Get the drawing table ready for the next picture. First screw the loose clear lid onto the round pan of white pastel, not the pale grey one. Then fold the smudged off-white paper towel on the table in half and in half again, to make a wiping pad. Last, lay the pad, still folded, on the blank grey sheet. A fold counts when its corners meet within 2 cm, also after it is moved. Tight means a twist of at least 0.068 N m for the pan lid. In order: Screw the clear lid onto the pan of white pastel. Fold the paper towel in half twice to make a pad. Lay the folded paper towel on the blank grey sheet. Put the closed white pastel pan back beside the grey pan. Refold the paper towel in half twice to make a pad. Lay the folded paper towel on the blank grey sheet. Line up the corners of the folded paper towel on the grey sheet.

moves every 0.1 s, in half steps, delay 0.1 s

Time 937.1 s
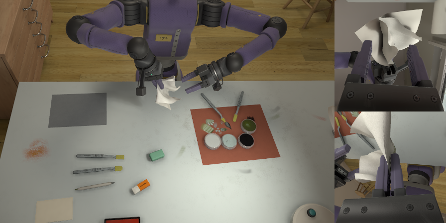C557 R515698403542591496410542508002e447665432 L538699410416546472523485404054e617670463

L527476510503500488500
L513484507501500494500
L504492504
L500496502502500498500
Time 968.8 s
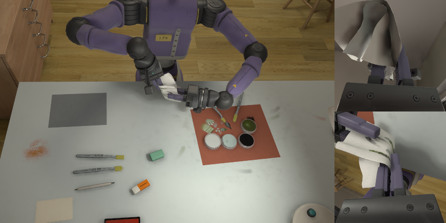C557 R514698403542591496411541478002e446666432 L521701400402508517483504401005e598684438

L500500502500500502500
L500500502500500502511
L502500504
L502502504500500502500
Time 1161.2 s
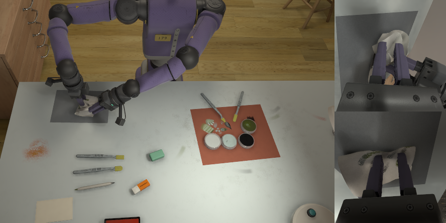C557 R442739413514599499502500600020e423681467 L452736399419555478447416486009e538688432

hold
L503496506
hold
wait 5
L505498508
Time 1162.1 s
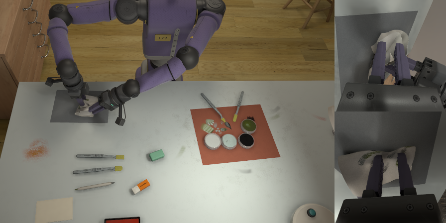C557 R442739413514599499502500600020e423681467 L452736399419555478447416486012e538688432

hold
L503496506
hold
L503496506500500500496
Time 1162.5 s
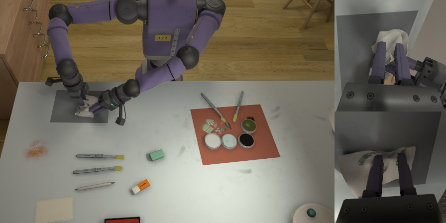C557 R442739413514599499502500600020e423681467 L452736400419555478447416486012e538688432

L503496508
L503496508500500500497
hold
L503498506498500502504
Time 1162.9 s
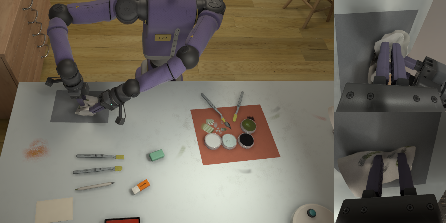C557 R442739413514599499502500600020e423681467 L452736400419555479447416486003e538687432

hold
L503496506500500500500
L503496506500500500495
hold
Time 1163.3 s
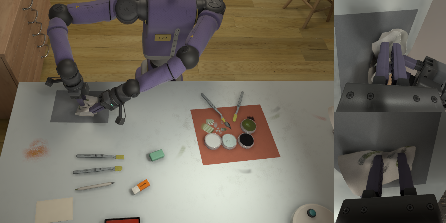C557 R442739413514599499502500600020e423681467 L452736400419554478447416486004e538687432

hold
hold
hold
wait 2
L505498506500498500500
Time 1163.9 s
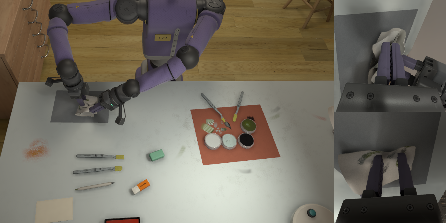C557 R442739413514599499502500600020e422681467 L452736400419554478448416486001e538687432

L506498504500494500500e500502500
L508498503500492498500e502506500
L510498501500488498500e504502500
R502500504 L510498505500486500500e508510499
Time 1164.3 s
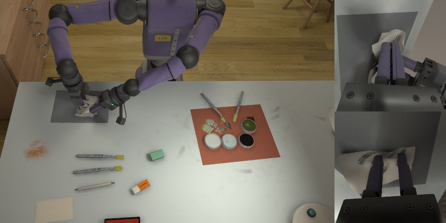C557 R442739412514599499502500600020e423681467 L452736399420555475447417483001e538687431

L510498505500484502500e514526497
L510498501500486502500e512528499
L508498499498490500500e506522503
L506498501498492500500
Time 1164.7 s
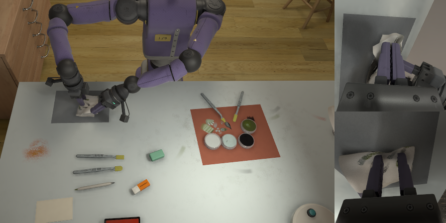C557 R442739413514599499502500600020e422682467 L453736399423555467450416478001e541692431

hold
L506498504
hold
hold
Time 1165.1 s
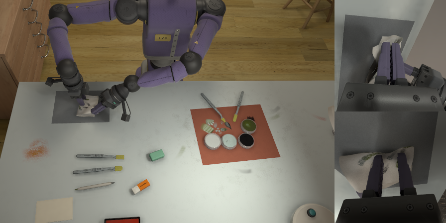C557 R442739413514599499502500600020e422681467 L454736398424554464451416477001e542694431

R502500502
L506498503500496500500
L508498505500494500500
R502502502 L508498505500492500500
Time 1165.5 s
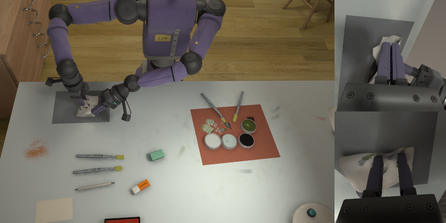C557 R442739413514599499502500600020e422682467 L454736398425555463451416476001e542694431

L508500505500490500500
L508500503500490500500
L506498503500494500500
L506498503500496500500
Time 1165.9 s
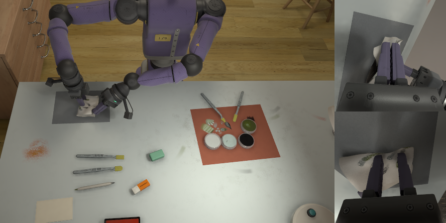C557 R442740413514599499502500600020e423682467 L455736398428555458453416472001e543697432

hold
hold
hold
L504496504498500500510
L502496504498500500511
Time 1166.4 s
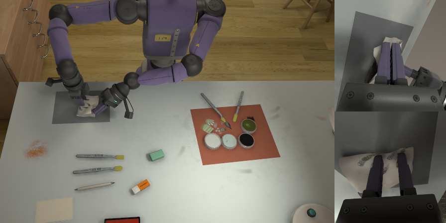C557 R442740413514599499502500600020e423682467 L455736398428555457453416472001e543697432

L502496502
hold
L504496502
L504496502
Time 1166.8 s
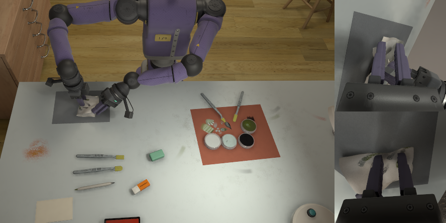C557 R442740413514599499502500600020e423682467 L455736398428555457453416472012e543697432

L506496501
L508496499500504500508
L510496497502508500500
L512496495500510500500
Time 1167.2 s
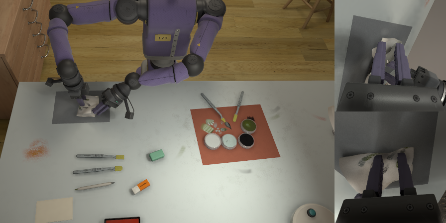C557 R442740413514599499502500600020e423682467 L456735397427555459452416473019e544695431

L514494497500510500500
L514494497500510500505
L516492495500510500500
L520492498500512500509
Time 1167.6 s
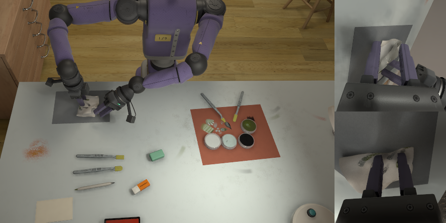C557 R442740413514599499502500600020e423682467 L459734395424555465450416477025e546691429

L522492500500512500500
L522492498500510500500
L518492502500508500500
L514494503500506500500
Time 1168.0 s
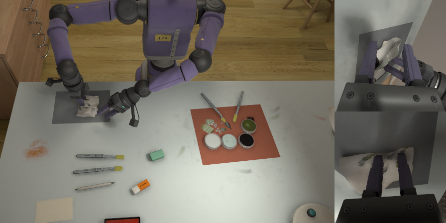C557 R442740413514599499502500600020e423682467 L463732394421555471449416481034e549685428

L510496505500504500500
hold
hold
hold
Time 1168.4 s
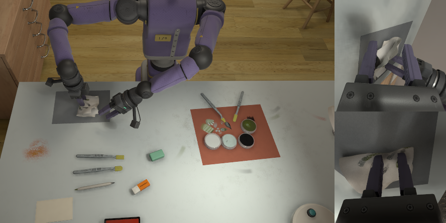C557 R442740413514599499502500600020e423682467 L464732393421555473448416482034e548682428

hold
hold
L503500510
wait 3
R502496504
R502492504
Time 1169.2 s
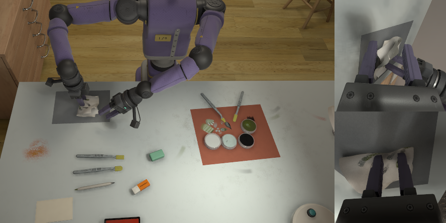C557 R442740413514599499502500600020e422682467 L464732394421555473448416482034e548682428

R502488502
R502484502 L503498510
R502482502
R502482502500500500508
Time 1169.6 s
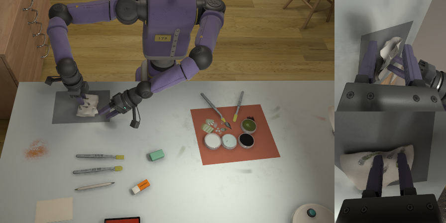C557 R442737413514599499502500600020e422681468 L464732394421555473448416482034e548683427

R498480500 L503498508
R492480495500500502534
R481480486499500506500
R471480481501500508524
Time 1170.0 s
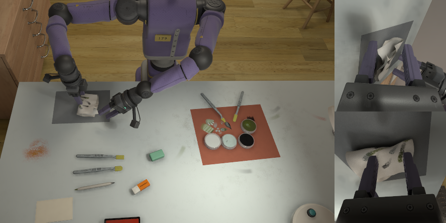C557 R440733411512599499502500600049e423681466 L464732394421555473448416482034e548683427

R473482484501500508500
R483486488499500506500
R492492495
R500498502500500502500
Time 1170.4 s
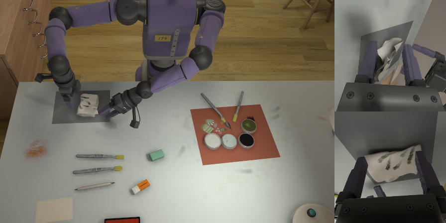C557 R435730408508600500502500600066e423683464 L464732393421555473448416482034e548683427

hold
R502498502
hold
R502498502500500500483 L503498510500500500497
R502502496500498502500 L503498512e502510500
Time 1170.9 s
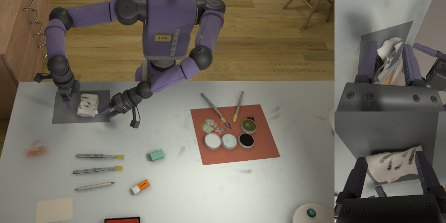C557 R435730408507600500502500600066e423683464 L464732394421555473448416482034e548683427

R503506486497498506460 L501500516500504500500e500514500
R502510476499496508460 L498500522500506500492e500506502
R503512470499496508460 L496500528500506498485e496506502
R504514476499498508469 L495500530500508496500e498510502
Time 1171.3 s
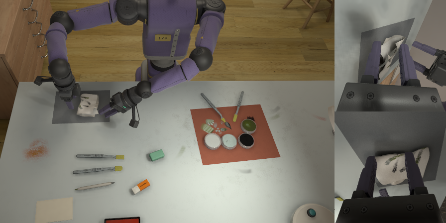C557 R435732403503600500500500600024e425686458 L463733396420555476447417483017e549684428

R507518487499498506500 L495500530500508498494
R508520495 L496500526500508498500
R506520501 L494500524500506498500
R506516503 L494502518500504500500
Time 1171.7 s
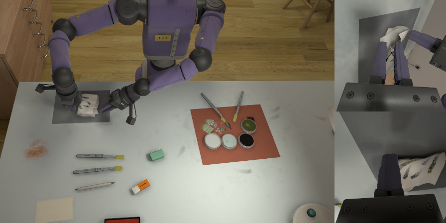C557 R436736400500600500499500600000e427689456 L461733400420557481444418486010e548685428

R506510503 L497502510
R504504502 L497504506
L496504506
L494502505
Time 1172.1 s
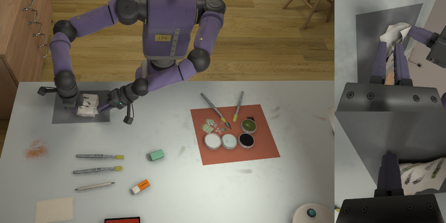C557 R436739400500600500499500600000e427689456 L459735401420557482444418487010e546687428

L494502503
L496504504
L496506506
L496502506
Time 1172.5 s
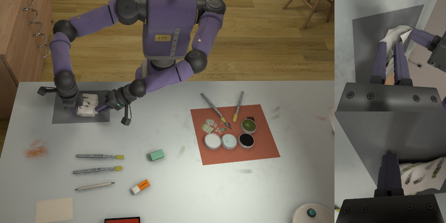C557 R436738400500600500499500600000e427689456 L457736400420557482444418487010e544690429

L497500506
hold
hold
hold
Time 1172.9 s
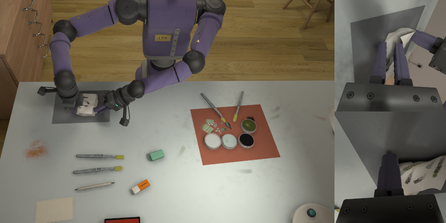C557 R436738400500600500499500600000e427689456 L456737400420557482444418487010e544691430

hold
hold
L504496502
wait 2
L503496506
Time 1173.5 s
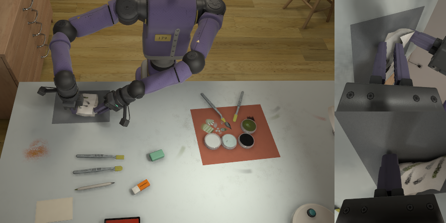C557 R436738400500600500499500600000e427689456 L456736400420557482444418487010e544691430

hold
hold
L501498506
L499498506500500500503
L501498506500500500503
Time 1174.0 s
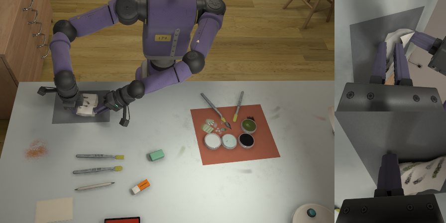C557 R436738400500600500499500600000e427689456 L456737400420557482444418487010e543691430

L503500506498500500503
L503500506498500500496
L503498506500500500500
hold
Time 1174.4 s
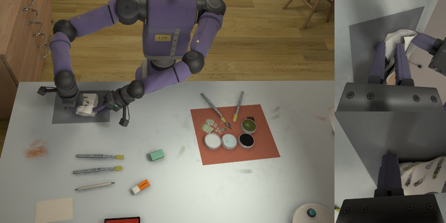C557 R436738400500600500499500600000e427689456 L456737400420557482444418487007e543691430

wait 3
L503498506
L505498506500500500493
hold
hold
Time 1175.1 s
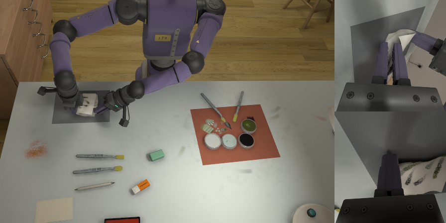C557 R436738400500600500499500600000e427689456 L456737400420557482444418487007e543691430

hold
hold
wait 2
L504498504
L502500504
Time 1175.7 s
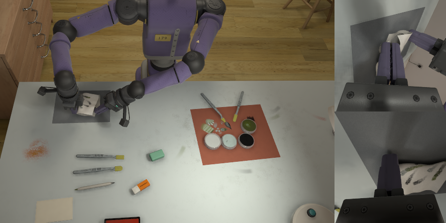C557 R436738400500600500499500600000e427689456 L456737400420557482444418487001e543692430

L502500504
L504500502
L504502502
hold
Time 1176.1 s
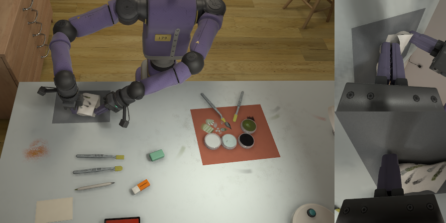C557 R436738400500600500499500600000e427689456 L456738399420557482444418487001e543693431

hold
R504498502 L501500506
R506498503
R506498503
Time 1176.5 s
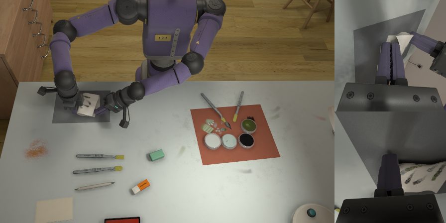C557 R437738400500600500499500600000e427689456 L456738399420557482444418487001e543693431

R508498503
R510498503
R508498503
R506500503
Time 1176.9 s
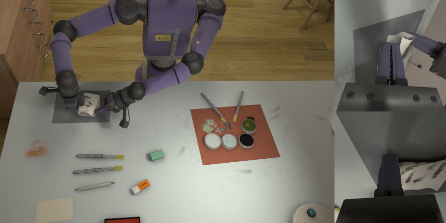C557 R438738400500600500499500600000e427689455 L456738399420557482444418487001e543693431

R506500503
hold
hold
hold
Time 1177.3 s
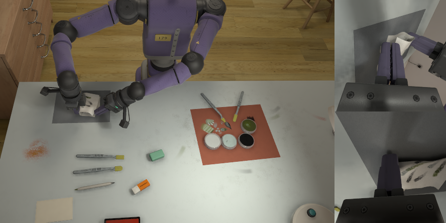C557 R438739400500600500499500600000e427690455 L456738399420557482444418487001e543693431

R498496504
R494496503
R490492503
R488488503
R491478507 L501496506
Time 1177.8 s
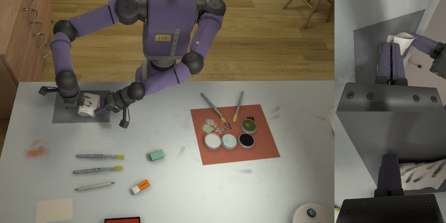C557 R436738400500600500499500600000e427689456 L456738399420557482444418487001e543693431

R499468512 L501494506498500500510
R506464519 L501492506498500500506
R514468525500502500500 L501492506500500500506
R527480534500504500500 L503496506
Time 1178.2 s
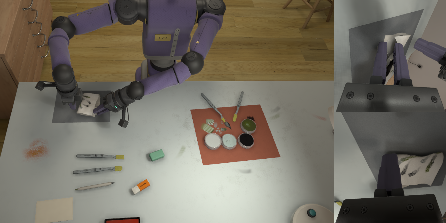C557 R436731403500600500499500600000e425686459 L456737399420557482444418487011e543692431

R536492543500506500500
R542496548500506500500 L503494506
R542496548500506500500 L505494506500500500504
R535498539500506498500 L508494505
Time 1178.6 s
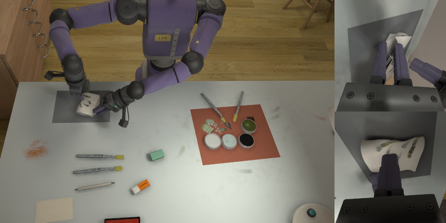C557 R444729411499600499503501600000e423682465 L456737399420557482444418487014e543692430

R524500528 L512490505
R513500515 L518488504
R505498506 L522486502500498500509
L522486498500494502500
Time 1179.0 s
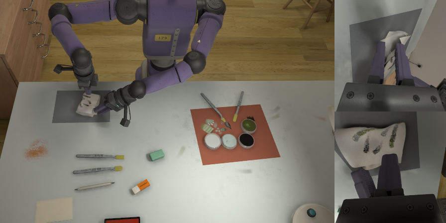C557 R448729416500600499505501600000e423680467 L458735399420557482444418487021e546689429

R502498502 L525488492498492502510
L525488488498490504500
L525490486500490504506e516494495
L521492490500492502500e516506497
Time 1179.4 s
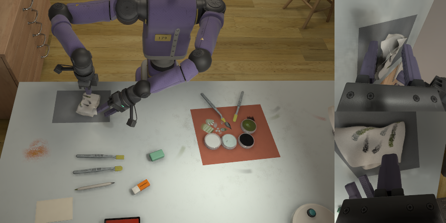C557 R448729416500600500505500600000e423680467 L463732395420555476447417484038e550685427

L514494495498494502500e512508499
L508494501
hold
hold
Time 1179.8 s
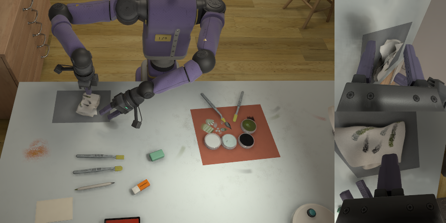C557 R448729416500600500505500600000e423681467 L465732393421554473448416483039e552686427

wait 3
L503500508
hold
hold
L503498508
